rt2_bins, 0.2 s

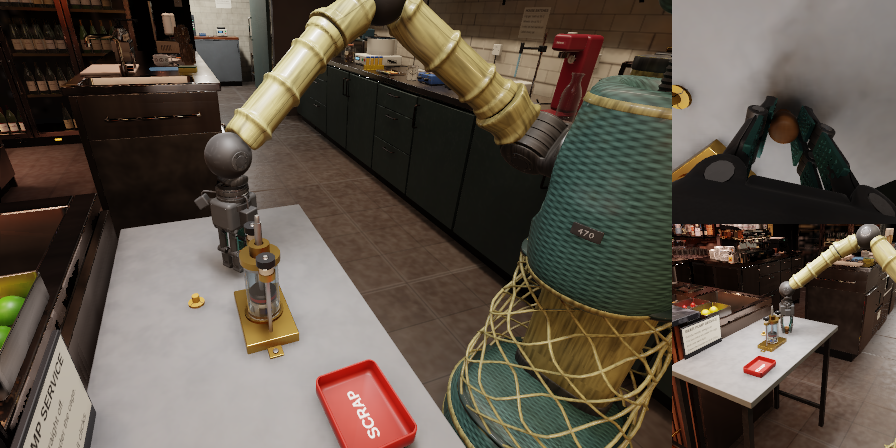R 795 -435 30, 0 -1 -100, -92 -39 0, 30. Base. Camera 1037 231 496, -53 -70 -48, -81 59 3

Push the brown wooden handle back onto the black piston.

0 128 128 149 128 128 128 255 128 128 128
